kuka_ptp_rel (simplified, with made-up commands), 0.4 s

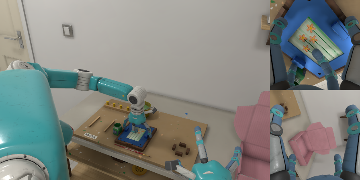R joints 14 47 19 125 94 -65 46, 438 -284 361, 59 78 -22, 78 -48 40, 126, tips 0 -73 123, 72 0 123, 0 72 123, -72 0 123. L joints 55 41 -58 90 -119 92 4, 493 227 52, 6 10 -99, 64 -77 -4, 123, tips 0 71 122, 67 0 124, 0 -66 123, -2 0 114. Torso joints 478. Base. Camera 104 -590 771, 37 80 -48, 91 -41 1

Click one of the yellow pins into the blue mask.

L: PTP_REL {A1 1.76, A2 2.00, A3 1.82, A4 1.99, A5 2.52, A6 2.90, A7 1.42}
L: GRIP(121.0)
L: SET_thumb({thumb_x 0.0, thumb_y 12.3, thumb_z 0.2})
L: SET_index({index_x -12.4, index_y 0.0, index_z 0.3})
L: SET_middle({middle_x 0.0, middle_y -8.3, middle_z -0.2})
